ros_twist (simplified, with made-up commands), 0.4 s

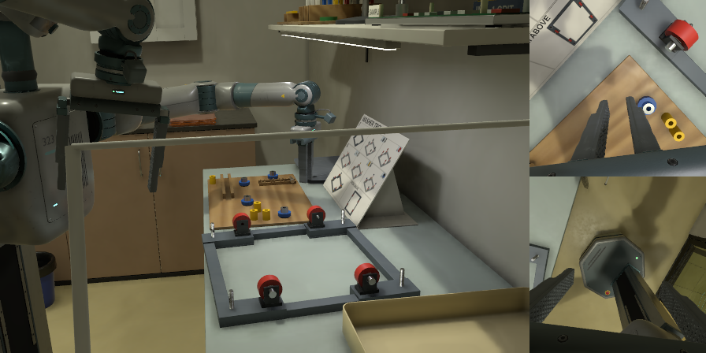R 334 -224 356, -21 0 -98, -85 -50 18, 128. L 584 564 127, -1 0 -100, -34 -94 0, 26. Base. Camera 710 -953 594, -16 94 -29, 99 16 -3

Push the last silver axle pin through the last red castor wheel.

right_twist: {linear: {x: 0.000, y: 0.000, z: 0.000}, angular: {x: 0.00, y: 0.00, z: 0.00}}
right_gripper: {position: 0.128}
left_twist: {linear: {x: -0.043, y: 0.162, z: 0.000}, angular: {x: 0.01, y: 0.01, z: 1.29}}
left_gripper: {position: 0.026}
cmd_vel: {linear: {x: 0.000, y: 0.000}, angular: {z: 0.000}}
